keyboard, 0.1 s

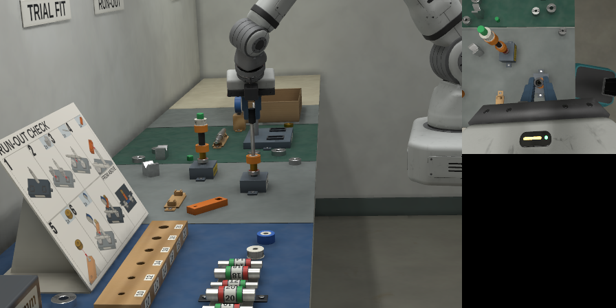R 34 323 1753, 0 86 50, 100 1 -2, 17. Camera 514, -1 23 97, 100 5 0

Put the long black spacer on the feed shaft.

> f12 x17
